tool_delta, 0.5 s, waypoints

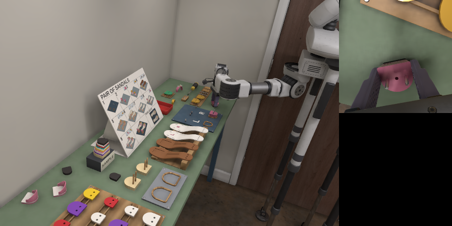R 367 739 1578, 0 100 -1, -18 1 98, 45. Base. Camera 761, 5 47 88, 99 -11 0

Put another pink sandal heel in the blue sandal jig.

R506491448500500503496
